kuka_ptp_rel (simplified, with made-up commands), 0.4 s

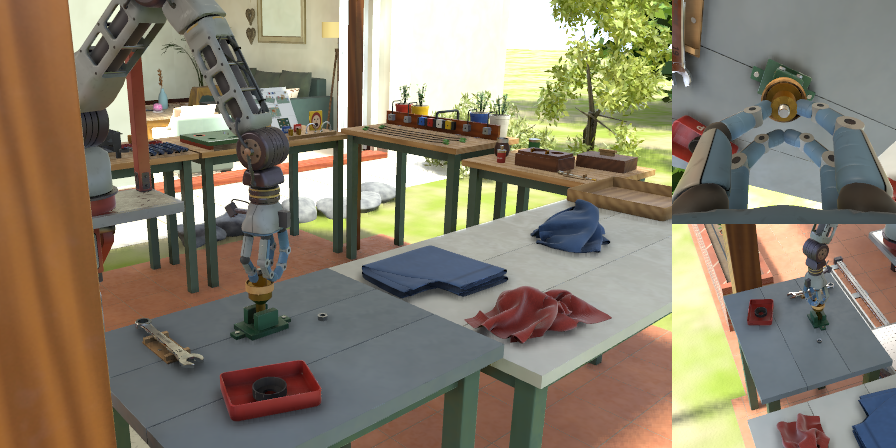R joints -20 41 109 0 30 -94, 687 184 124, 1 0 -100, -41 91 0, 22, tips 18 -19 146, 18 20 146, -18 6 142, -18 -6 142. Torso joints 556. Camera 1692 -491 590, -73 62 -29, 65 76 0

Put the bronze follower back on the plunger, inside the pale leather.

PTP_REL {A1 -0.01, A2 0.54, A3 0.02, A4 0.00, A5 -0.55, A6 0.01}
GRIP(24.3)
SET_thumb({thumb_x -0.1, thumb_y -16.0, thumb_z 5.9})
SET_index({index_x 3.0, index_y 22.1, index_z 8.0})
SET_middle({middle_x 0.0, middle_y 8.3, middle_z 3.4})
SET_ring({ring_x 0.0, ring_y -8.3, ring_z 3.4})
